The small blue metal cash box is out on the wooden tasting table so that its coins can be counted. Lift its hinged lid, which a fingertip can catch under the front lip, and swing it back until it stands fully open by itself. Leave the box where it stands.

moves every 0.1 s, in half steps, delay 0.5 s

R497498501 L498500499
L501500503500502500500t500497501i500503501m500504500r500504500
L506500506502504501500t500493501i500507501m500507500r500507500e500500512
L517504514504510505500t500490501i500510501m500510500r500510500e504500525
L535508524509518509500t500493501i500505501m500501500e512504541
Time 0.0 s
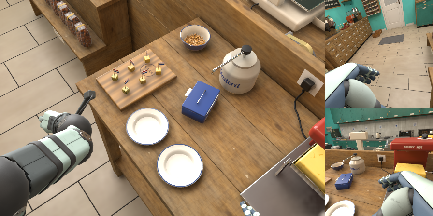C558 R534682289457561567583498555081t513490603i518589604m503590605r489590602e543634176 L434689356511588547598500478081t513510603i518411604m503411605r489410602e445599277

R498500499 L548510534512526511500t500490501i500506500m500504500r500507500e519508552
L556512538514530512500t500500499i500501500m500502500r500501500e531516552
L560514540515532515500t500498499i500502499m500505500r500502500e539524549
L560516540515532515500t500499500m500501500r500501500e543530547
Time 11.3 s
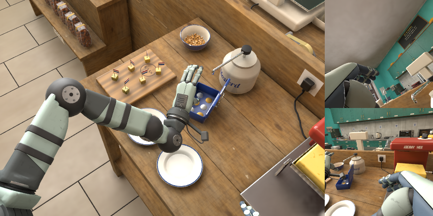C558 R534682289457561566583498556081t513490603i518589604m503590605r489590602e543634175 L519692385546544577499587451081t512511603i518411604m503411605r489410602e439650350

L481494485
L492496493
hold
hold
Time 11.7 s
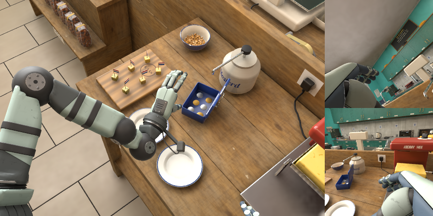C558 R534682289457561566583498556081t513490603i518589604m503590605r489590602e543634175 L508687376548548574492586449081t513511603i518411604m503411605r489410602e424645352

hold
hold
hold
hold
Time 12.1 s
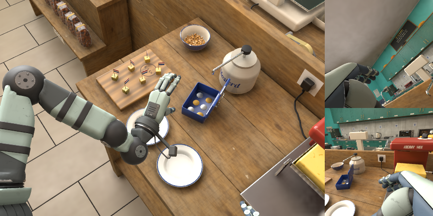C558 R534682289457561566583498556081t513490603i518589604m503590605r489590602e543634176 L506686374548548573492586449081t513510603i518411604m503411605r489410602e422645352

L499500497
hold
hold
hold
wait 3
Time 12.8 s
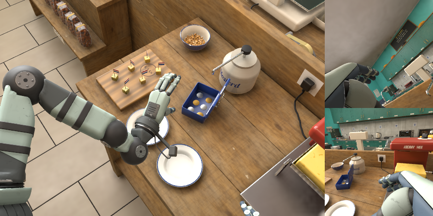C558 R534682289457561566583498556081t513490603i518589604m503590605r489590602e543634175 L506686374548548573492586449081t513510603i518411604m503411605r489410602e422645352

hold
hold
hold
hold
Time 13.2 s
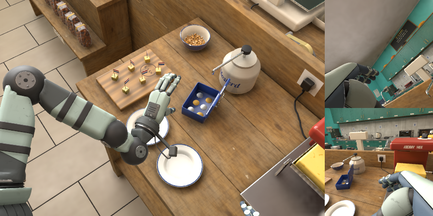C558 R534682289457561566583498555081t513490603i518589604m503590605r489590602e543634175 L506686374548548573492586449081t513510603i518411604m503411605r489410602e422645352

hold
hold
hold
hold
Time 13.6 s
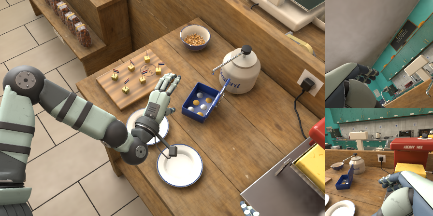C558 R534682289457561566583498555081t513490603i518589604m503590605r489590602e543634175 L506686374548548573492586449081t513510603i518411604m503411605r489410602e422645352

done
